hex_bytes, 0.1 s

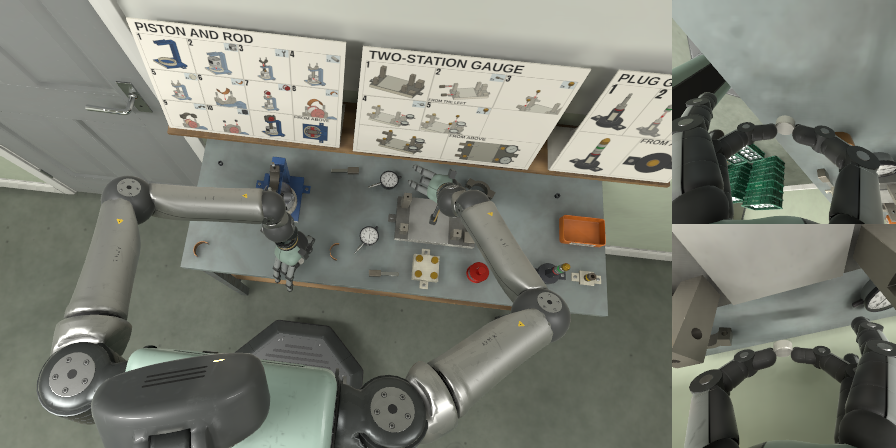R 300 1233 469, 8 85 52, -96 -8 27, 14, tips 0 -17 130, 23 78 144, 0 15 131, -23 78 145. L -96 1269 246, 16 97 -18, 60 4 80, 15, tips 0 18 129, 23 -78 145, 0 -15 130, -23 -78 145. Base. Camera 1307, 0 96 27, 100 0 0

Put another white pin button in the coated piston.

800800800800800800FF48008008008008008008008008008008008007F88007BC800800800FF9800800800800800800800800800800800800800800800
